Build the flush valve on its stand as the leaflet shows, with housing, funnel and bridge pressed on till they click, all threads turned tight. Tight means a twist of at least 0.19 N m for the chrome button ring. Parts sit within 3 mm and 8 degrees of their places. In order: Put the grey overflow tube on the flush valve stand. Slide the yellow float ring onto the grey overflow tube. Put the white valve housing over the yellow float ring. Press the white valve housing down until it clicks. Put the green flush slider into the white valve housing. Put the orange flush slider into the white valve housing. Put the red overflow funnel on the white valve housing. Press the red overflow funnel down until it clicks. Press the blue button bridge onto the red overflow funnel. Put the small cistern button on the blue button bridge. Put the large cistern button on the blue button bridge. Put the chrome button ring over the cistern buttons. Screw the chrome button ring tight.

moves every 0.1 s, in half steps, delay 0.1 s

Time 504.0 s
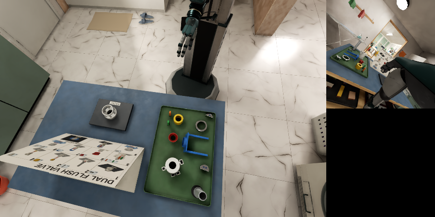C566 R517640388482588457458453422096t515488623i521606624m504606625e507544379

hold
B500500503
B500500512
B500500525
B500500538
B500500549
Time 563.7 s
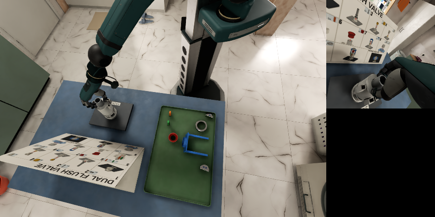C566 R418646325500600500414500448031t515523624i521570625m504568625e505549382

R499504502t501514497m500497499
R497486501t502510498
R499466502t501504500i500499500
R499450502t501497501i500503501m500502501
R499450502t500497501
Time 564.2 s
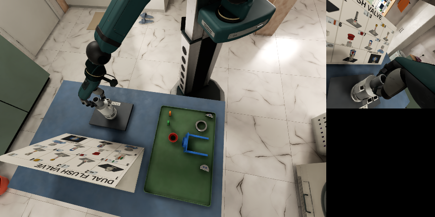C566 R418640325500600500415500448024t515528624i521567625m504566624e507545384

R498454499m500502501
R500460500t500498500m500503501
R500476500t500498500i500501500
R500494500
hold
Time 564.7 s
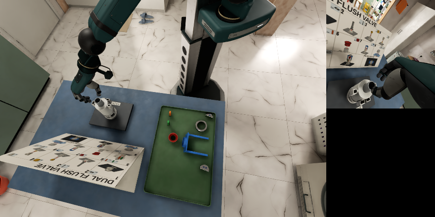C566 R418632325500600500415500448030t515524624i521569626m504570626e509542385

hold
hold
Rt500496501i500506501m500496498
Rt500485502i498516502m501483486
Rt500473501i496528500m501476469
Rt501470498i495528497m501479460
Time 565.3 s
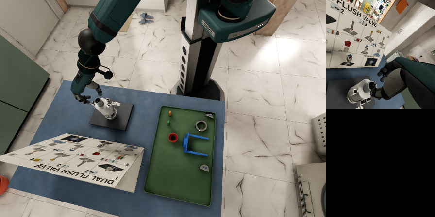C566 R418632325500600500415500448044t515510626i519586628m505553611e509542385

Rt501478497i496517497m501492468
Rt500488497i498509497m501500481
Ri499504499m501500491
Rm500499495
hold
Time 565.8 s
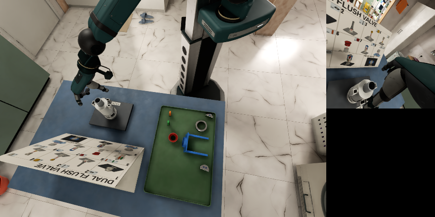C566 R418632325500600500415500448072t515488623i515606624m506544576e509542385

R504502501500498500500t500510502i500490502
R522510496502494501500t500516502i500488502
R547518488505488503500t500515501i500487501
R572528484505480506500t500510500i500489500
R590536482507474507500t500509500i500489500
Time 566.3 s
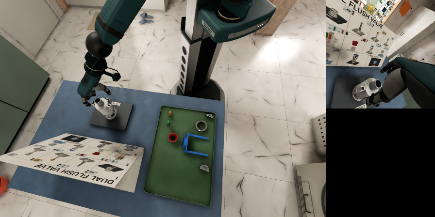C566 R427636323497600503420499441048t515504625i515590626m506544574e513538384

R597540479509472508500t500511500i500489500
R600542478509472508500t500511500i500489500
R602544478507470507500t500509500i500489500
R603542476507470507500t500508500i500488500
R603544476506470509500t500508500i500494500
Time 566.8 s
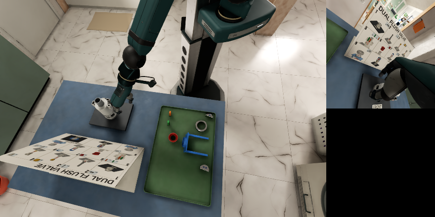C566 R454647318487599508439498421025t515518625i515573626m506544574e522533380

R602542475506468509500t500501500
R603542476508468510500t500504499i500493499m500500499
R604544479508468510500t500504500i500497500m501500500
R602544478506468509500t500508498i500493498m500500499
R600542478506468509500t500502500i500501500m500500501
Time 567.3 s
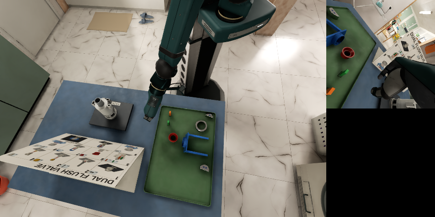C566 R480659313475596508466499406014t515526624i516566625m506543574e530533373

R583534481504472508500
R563526485504480505500
R537514492502488501500
R512504496500496500500
R504500498
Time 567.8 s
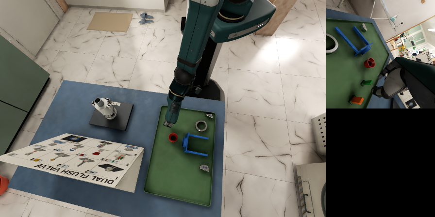C566 R494664310469595506481500402015t515526624i516567625m506543574e533534368

hold
R501500498500500500500
hold
hold
R500512500
R500524500
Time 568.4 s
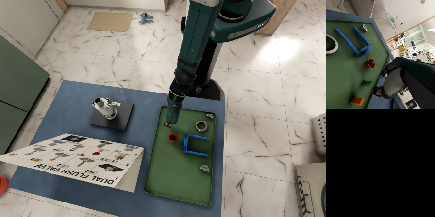C566 R494665310469595506481500402015t515526624i516567625m506543574e533535368

R498530499
R498528499
R500518500
R502506501
hold
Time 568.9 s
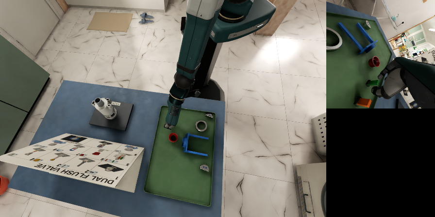C566 R494671310469595506481500402015t515526624i516567625m506543574e531539365

Rt500505500i500496500
hold
Rt500505500i500495500
Rt500505500i500495500
Rt500504500i500495500
Rt500504500i500495500
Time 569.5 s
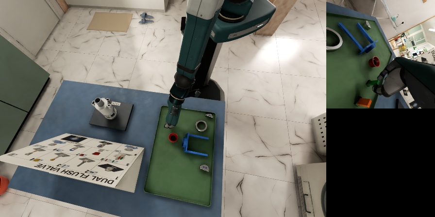C566 R494671310469595506481500402005t515532624i516561626m506543574e531539365

Rt500505500i500495500
Rt500503500
Rt500504499i501496499m500500499
Rt500505498i501495498m500500497
Rt500507498i501493498
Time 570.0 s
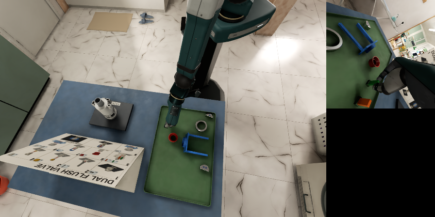C566 R494671310469595506481500402001t515534625i516558626m506543574e531539365

Rt501508498i501493498m500500497
Rm500500497
Rt501507498m500500497
hold
R500498500m500500497
R504486501501496503500t501506498i501494498
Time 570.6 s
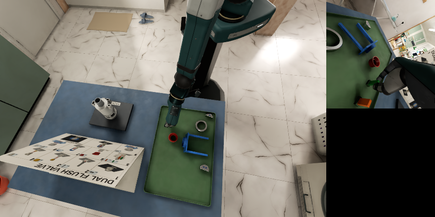C566 R494671310469595506481500402001t515535625i516558626m506544569e531539365

R510476500500490507500t501505499m500500499
R524484500500478517500t500505499
R538500501499468526500i500495499m500500501
R545510502499462533500
R548512501498462535500t501505499m500500502
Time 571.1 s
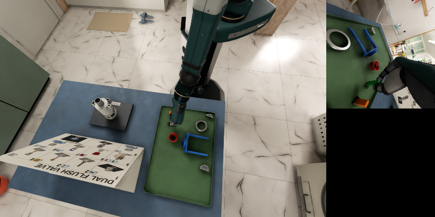C566 R499668310454589499500499400001t515535625i516558626m506544568e535537364

R539512500500468529500
R529514500500478522500
R517516500499488512500
R511518502
R511512502500498500500
